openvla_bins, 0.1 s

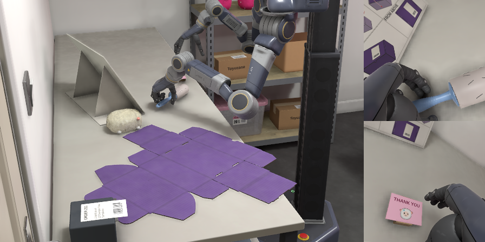R 36 -310 2291, 3 91 41, -100 0 8, 96, tips 15 -12 123, 21 106 124, 4 106 125, -13 107 122, -28 104 102. L -63 -83 2054, 15 79 60, 92 11 -38, 38, tips 15 -21 124, 23 -72 125, 6 -76 127, -10 -40 66, -21 -40 59. Base. Camera 792, -3 -91 -41

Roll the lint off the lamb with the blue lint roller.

128 128 128 128 128 128 255 128 128 128 128 128 128 128 128 128 128 128 128 128 128 128 129 119 124 128 128 128 104 128 128 128 128 128 128 128 130 127 128 128 128 128 128 128 128 128 128
